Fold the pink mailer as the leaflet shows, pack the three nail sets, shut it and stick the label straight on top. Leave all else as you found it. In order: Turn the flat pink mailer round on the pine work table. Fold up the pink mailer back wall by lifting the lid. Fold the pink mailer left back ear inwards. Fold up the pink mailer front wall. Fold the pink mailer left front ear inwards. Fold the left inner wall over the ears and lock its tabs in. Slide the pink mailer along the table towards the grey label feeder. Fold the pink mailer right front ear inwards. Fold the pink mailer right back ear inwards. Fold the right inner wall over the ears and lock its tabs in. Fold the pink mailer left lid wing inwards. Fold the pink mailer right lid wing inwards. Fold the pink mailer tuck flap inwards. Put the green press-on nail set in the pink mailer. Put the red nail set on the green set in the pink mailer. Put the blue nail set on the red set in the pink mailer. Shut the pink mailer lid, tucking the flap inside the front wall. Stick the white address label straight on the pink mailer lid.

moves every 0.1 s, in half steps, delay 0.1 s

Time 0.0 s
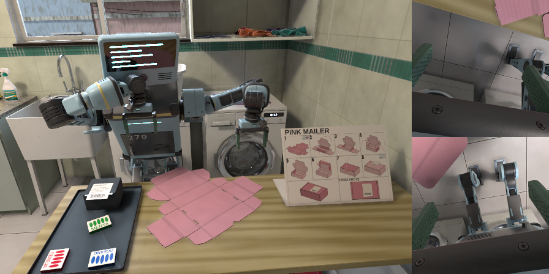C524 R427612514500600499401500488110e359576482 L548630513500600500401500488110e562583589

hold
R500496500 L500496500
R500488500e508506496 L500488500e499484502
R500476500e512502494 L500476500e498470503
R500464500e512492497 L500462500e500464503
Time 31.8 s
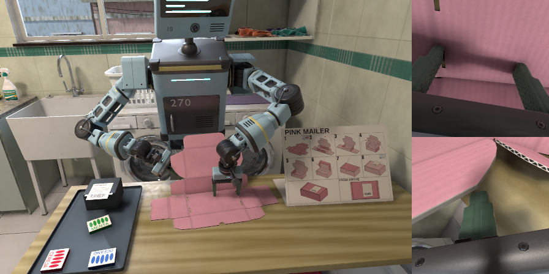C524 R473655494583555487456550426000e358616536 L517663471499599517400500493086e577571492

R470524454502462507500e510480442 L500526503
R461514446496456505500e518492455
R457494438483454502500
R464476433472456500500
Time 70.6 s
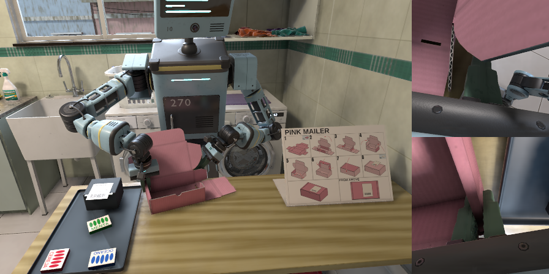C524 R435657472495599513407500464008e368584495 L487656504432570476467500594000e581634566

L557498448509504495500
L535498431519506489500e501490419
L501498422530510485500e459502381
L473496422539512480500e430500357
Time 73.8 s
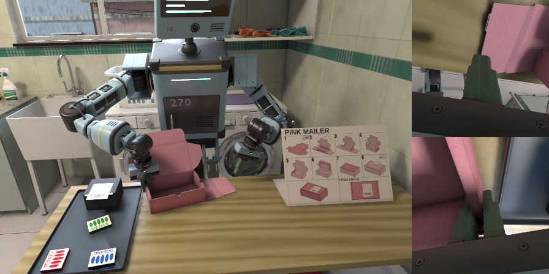C524 R435657472495599513407500464008e368584495 L530652492461592494413461469000e595624555

hold
hold
L500502500
hold
R499508502502502494500 L498502506
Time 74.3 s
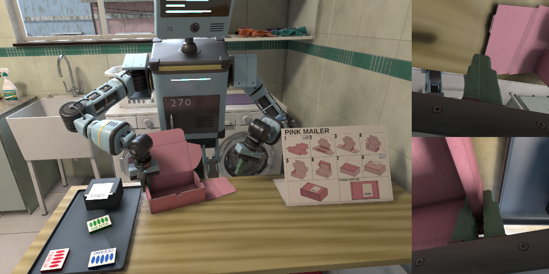C524 R435657472495599513407500464008e368584495 L531653492461592493413461469000e596624556

R499506502504502488500 L493506512500498500500
R500506500507502485500 L494520511
R500506500506502487500 L499532504500498500500
L497540498
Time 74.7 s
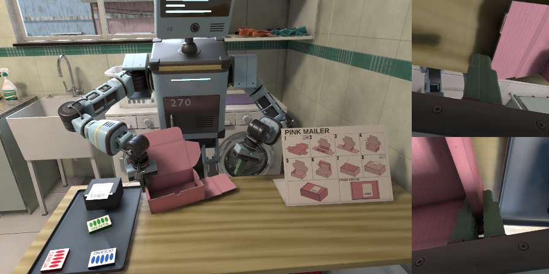C524 R435657472502599515407507465008e366584496 L530655494461592493414461469000e595624558

L490542497
R502506501501500498500 L476528491
L466510485
L461488485
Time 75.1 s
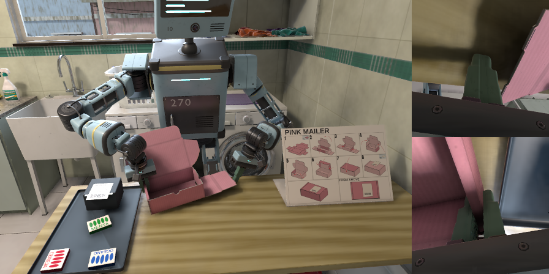C524 R435657472505599516407510465008e365584497 L528662493461592493414461468000e593626559

L463470486
R502506501499500504500 L467452487503502500500
R506506502498500506500 L464440487504502501507
R509506505499500504500 L457436489510504500500e471500431
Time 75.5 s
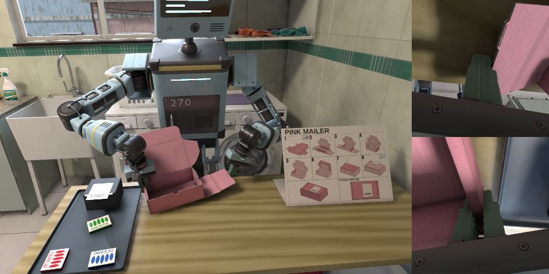C524 R434657472503599515406508466008e365584497 L520657490461592494413461468000e587629552

R509506505499498504500 L453436491514506498517e477484410
R508506503499500504500 L451442494516504490500e479468394
R508506503498500506500 L447448499516502482520e470458387
R504506501499500504500 L442456500514502476500e456452386
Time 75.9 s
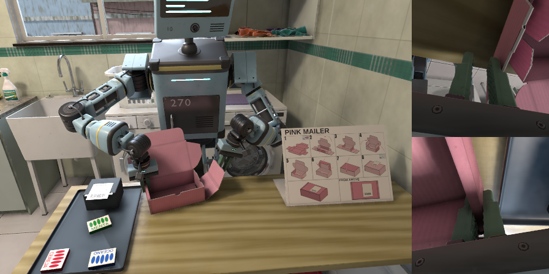C524 R435657472497599513406502465008e367584495 L511643489464593503411467467018e582626534

L437464499512502472525e445448390
L435478495511500473500e436446401
L435496492510500475516e435446418
L439518493506500479500e444454438
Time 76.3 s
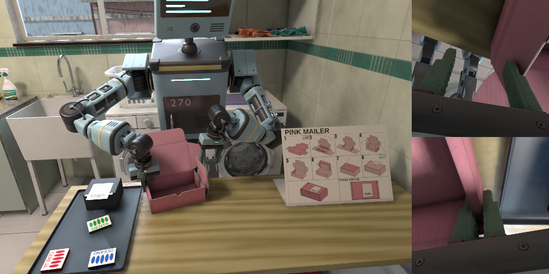C524 R436657472495599513407500464008e368584495 L498636488483598512407488465058e570615511

L448536495504500485500e459460455
R502506501 L463548499504502488500e472468468
L473552499503502490493e478470473
L482552501503502487500e477474477
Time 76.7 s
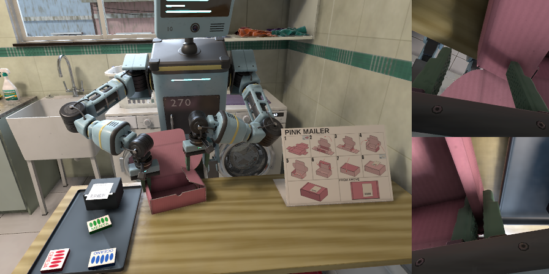C524 R436657472495599512407500464008e369584494 L487642487496599515406502465068e561606500

L489550501502500484489e471480482
L492542501501500486500e470492489
L493534499502502488492
L497528500502502491500
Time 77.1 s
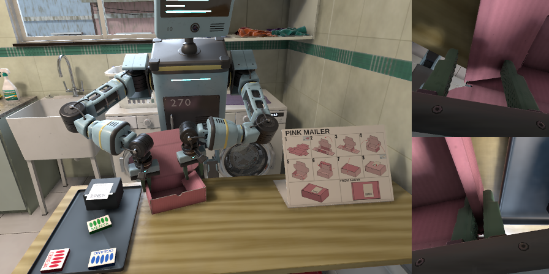C524 R436657472495599512407499464008e369584494 L484652486507598516407512465053e555601495

L502522501501500496486
L509516505500500500500
L512514507499500507490
L512510507497500513481
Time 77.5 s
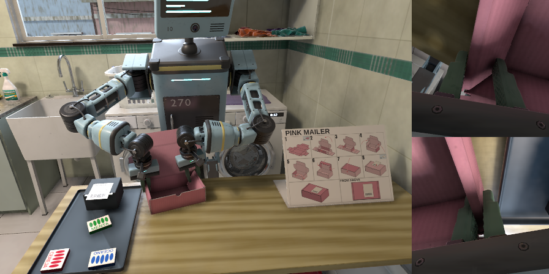C524 R435657472494599512407499465008e369584494 L485655487511598516408516465031e553602496

L511510506495500516490
L506510505497500513492
L502508501497500510500
L500504500498500509500
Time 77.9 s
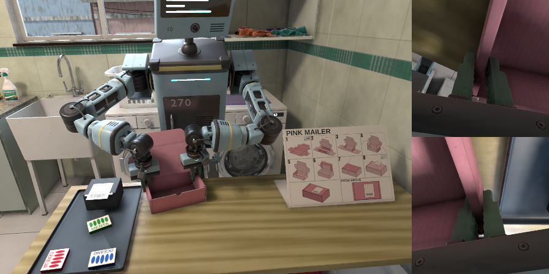C524 R436657473495599512407500464008e369585494 L486656488500599512406505465012e561604498

L498504499498500509497
hold
hold
hold
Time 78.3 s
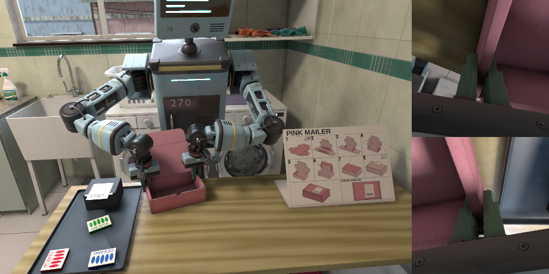C524 R436657472495599512407499464008e368584494 L486656488496599511406500465008e563605499

hold
hold
R500500500500500500500
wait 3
R501502498500500500526
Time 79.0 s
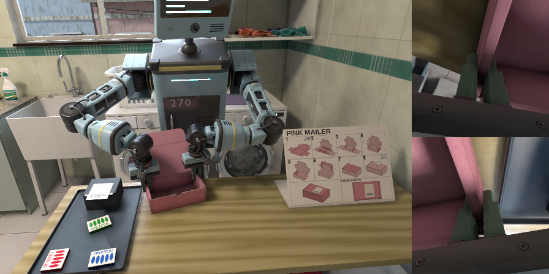C524 R435657472495599512407499465008e368584494 L486656487496599511406500465008e563605499

hold
hold
R500500500
R501494498501500498500
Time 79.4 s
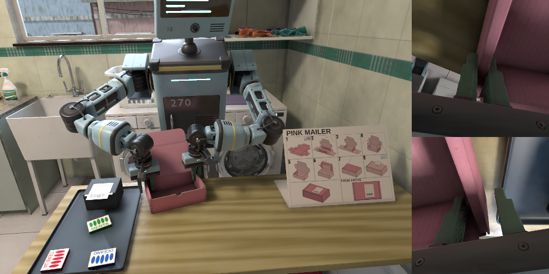C524 R436657472494599512406499465034e369584494 L486656487496599511406500465008e563605499

R505478491502498497500
R509462479501492496500
R513452467501478493500
R515450458503464490500
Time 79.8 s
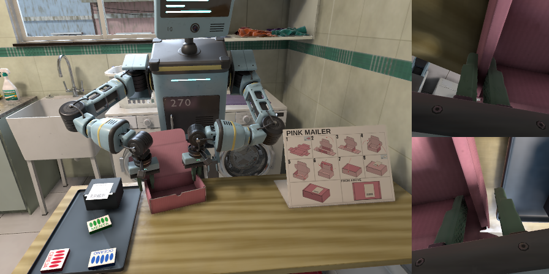C524 R437653470496599513407501462034e369583494 L486656487496599511406500465008e563605499

R519456451504452485500
R523466452502446481540
R529474454501442480540
R537482460501442480540e532492479
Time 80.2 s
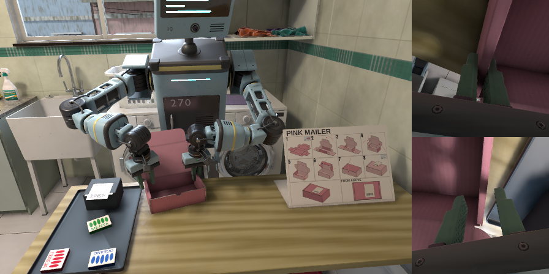C524 R440644461502599515425511435037e372579490 L486656487496599510406500465008e563605499

R546488465501442480540e539496477
R553494468499442479534e542502480
R556498471497442478500e545508479
R558500472497442478500e546508480
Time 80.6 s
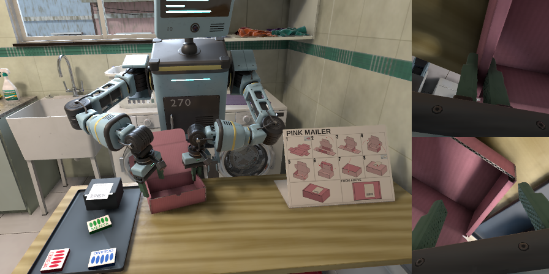C524 R450641453509598518462521410095e380578486 L486656487496599510406500465008e563605499

R558500475497442478500 L500504500500500503500
R563498479496446479500
R568502488496454482500
R578506498498464486500
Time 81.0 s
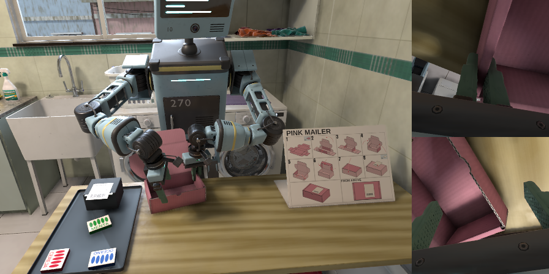C524 R463640448516596523505522403100e391580481 L486656487495599510406499465008e563605499

R589508510497476490500
R597510516498482493500e574506490
R599510520497486495500e577504493
R591512521497488495500e572506499
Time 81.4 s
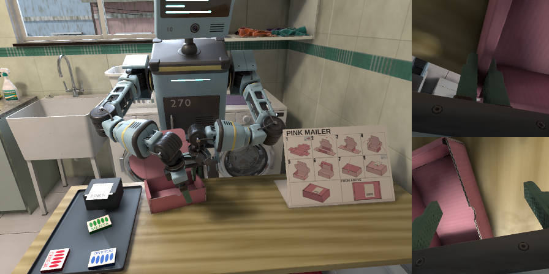C524 R481642449519595526528520406100e407583478 L486656487495599510406499465008e563605499

R570518525498490496500
R545520523500492497500
R522522520
R504520514
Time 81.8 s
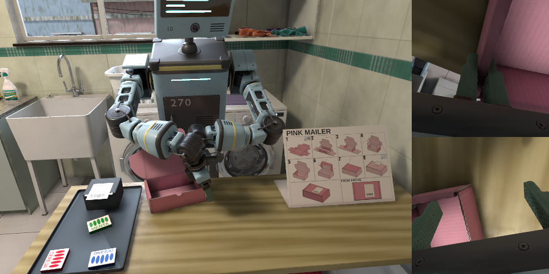C524 R497645454519595526536518408100e419585479 L486656487495599510406499465008e563605500

R498520509498500499500
R498520503
R499520502
R500522500
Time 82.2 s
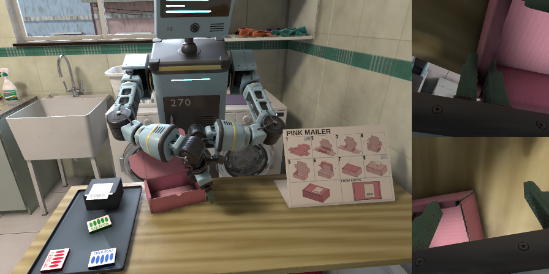C524 R497649456520595525536517408100e419587479 L486656487495599510406499465008e563605500

R499530502
R497534500 L499504502500502503504
R497534500
hold
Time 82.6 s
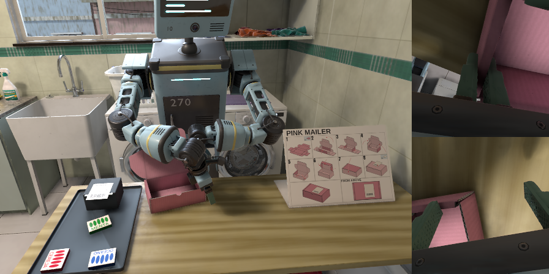C524 R497650457520594528537519409100e420588480 L486656488495599510406499465012e564605500

hold
hold
L501498496500500500497
hold
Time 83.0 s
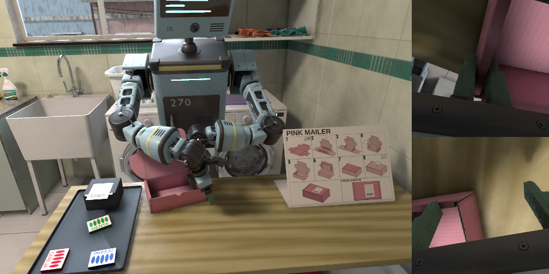C524 R497650457519594529537520409100e421588480 L486656488494599511406498466012e564605500

hold
hold
hold
R498510499
R499492494
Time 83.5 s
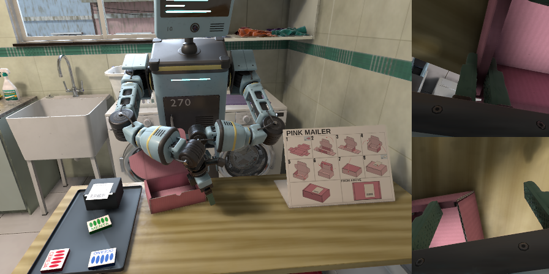C524 R497650457519594529537520409100e421588480 L486656488494599511406498466009e564605500

R503468487493502499500 L501500498
R507448478 L500500500
R508454473e512466492
R509468476
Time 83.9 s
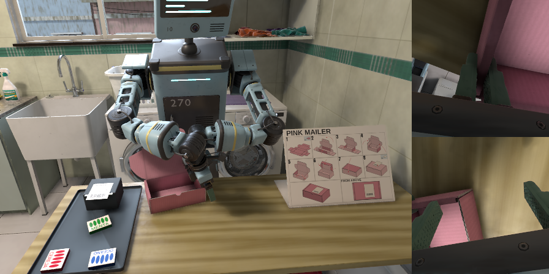C524 R498643453520595526536518408100e420585479 L486656487494599510406498466009e564605500

R505482484
hold
hold
hold
L502500501
